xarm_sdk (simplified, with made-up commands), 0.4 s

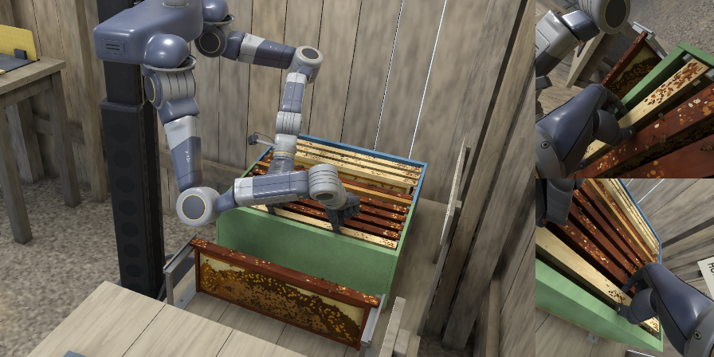R 538 -227 181, 22 0 -98, 24 97 5, 12, tips 14 29 124, 15 67 125, 7 45 63, -10 43 56, -22 42 51. L 362 -185 179, 19 -11 -98, 24 97 -6, 14, tips 14 -26 124, 16 -65 125, 7 -45 62, -10 -43 56, -22 -42 51. Base. Camera 477 -1337 983, -11 85 -52, 99 16 6
right.set_servo_cartesian([538.2, -227.2, 180.7, 176.8, 12.1, 165.4])
right.set_gripper_position(105)
right.move_thumb(14.0, 28.9, 124.0)
right.move_index(15.3, 66.7, 125.4)
right.move_middle(6.7, 44.8, 62.8)
right.move_ring(-10.0, 43.4, 55.7)
right.move_little(-21.8, 41.7, 50.6)
left.set_servo_cartesian([362.3, -184.6, 179.3, -176.6, 12.1, 166.9])
left.set_gripper_position(122)
left.move_thumb(13.9, -26.3, 124.4)
left.move_index(15.5, -64.9, 125.4)
left.move_middle(6.7, -45.4, 62.4)
left.move_ring(-10.3, -42.9, 55.8)
left.move_little(-21.8, -41.8, 51.2)
base.move(0.0, 0.0, 0.0)

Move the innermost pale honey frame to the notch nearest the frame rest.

right.set_servo_cartesian([538.1, -225.9, 198.8, 176.8, 12.0, 164.6])
right.set_gripper_position(169)
right.move_thumb(14.3, 22.1, 123.8)
right.move_index(15.4, 71.1, 125.1)
right.move_middle(6.7, 44.3, 64.8)
right.move_ring(-10.0, 42.5, 57.6)
right.move_little(-21.6, 41.2, 52.1)
left.set_servo_cartesian([362.2, -182.3, 197.1, -176.9, 11.9, 167.3])
left.set_gripper_position(171)
left.move_thumb(14.4, -22.4, 123.9)
left.move_index(15.5, -71.4, 125.3)
left.move_middle(6.7, -44.9, 64.9)
left.move_ring(-10.3, -42.1, 57.6)
left.move_little(-21.1, -40.9, 52.0)
base.move(-0.1, 0.0, 0.0)
